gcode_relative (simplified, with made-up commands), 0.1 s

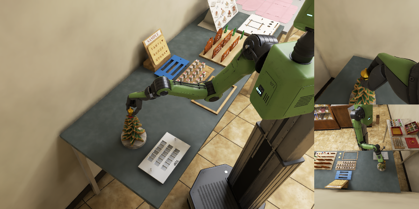R 581 -265 223, 37 29 -88, 63 -78 1, 5, tips 18 32 124, 15 61 125, 7 44 65, -10 43 58. Base. Camera 654 496 1159, -17 -63 -76, -97 25 1

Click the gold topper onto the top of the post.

G91 G1 X0.1 Y0.6 Z-2.3 A0.0 B0.0 C0.0 S0.0
M100 (thumb) 0.8 3.5 -3.2
M100 (index) 0.9 -3.2 -3.6
M100 (middle) 0.1 1.1 -0.7
